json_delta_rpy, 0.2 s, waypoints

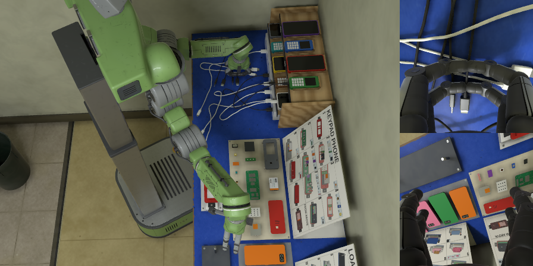R 98 -601 1006, 0 0 -100, 70 71 0, 126, tips 18 -74 147, 18 74 147, -18 74 147, -18 -74 147. L 494 76 801, 5 20 -98, 89 -46 -5, 0, tips 18 7 127, 18 -5 126, -18 -7 128, -18 7 127. Base. Camera -124 -968 2527, 17 44 -88, 88 -47 -6

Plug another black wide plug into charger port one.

{"right": {"position": {"x": 0.3, "y": 0.1, "z": 0.1}, "rotation": {"roll": -0.1, "pitch": 0.0, "yaw": 0.0}, "index": {"index_x": 0.0, "index_y": -0.1, "index_z": 0.0}, "middle": {"middle_x": 0.0, "middle_y": -0.1, "middle_z": 0.0}, "ring": {"ring_x": 0.0, "ring_y": 0.1, "ring_z": 0.0}}, "left": {"position": {"x": 0.1, "y": 0.2, "z": -0.5}, "thumb": {"thumb_x": 0.0, "thumb_y": -12.4, "thumb_z": -8.3}, "index": {"index_x": 0.0, "index_y": 18.8, "index_z": -13.7}, "middle": {"middle_x": 0.0, "middle_y": 23.0, "middle_z": -15.5}, "ring": {"ring_x": 0.0, "ring_y": -22.5, "ring_z": -15.5}}, "base": {"forward": 0.1, "left": -0.1, "turn_left": 0.0}}
